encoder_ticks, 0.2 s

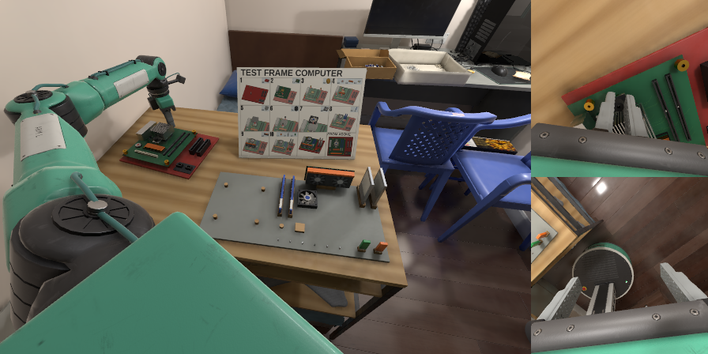R joints 113 56 -91 124 -69 98 -111, 441 -235 284, 0 0 -100, 0 -100 0, 110. L joints 57 82 -62 56 89 -83 -41, 463 826 58, 1 0 -100, -25 -97 0, 14. Torso joints 604. Base. Head 40 47. Camera 115 53 574, 52 44 -73, 64 -77 0
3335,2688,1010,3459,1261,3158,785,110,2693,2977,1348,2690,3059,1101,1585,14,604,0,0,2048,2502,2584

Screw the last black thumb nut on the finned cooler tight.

3335,2688,1010,3459,1260,3158,785,110,2695,2976,1348,2688,3058,1099,1590,10,604,0,0,2048,2502,2584
